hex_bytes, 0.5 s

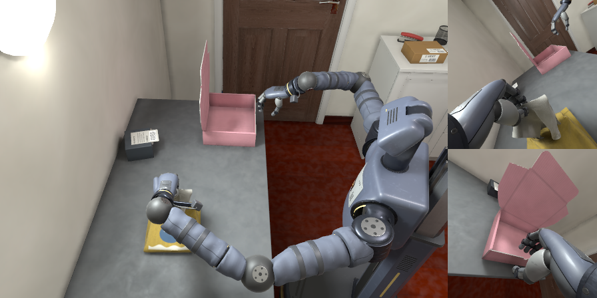R 192 914 1156, -16 99 6, -91 -17 37, 39, tips 15 20 124, 21 74 125, 4 74 125, -13 75 122, -28 76 109. L -158 919 729, -1 91 42, 2 42 -91, 0, tips 16 -42 123, 22 -56 126, 4 -53 125, -13 -49 122, -28 -50 110. Base. Camera 1879, 1 70 71, 100 -1 0

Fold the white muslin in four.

8008008008008008009778008008008008008008008008008008008008008008007FD9F97E087A8037F7FFF800800800800800800800800800800800800800800800800800800
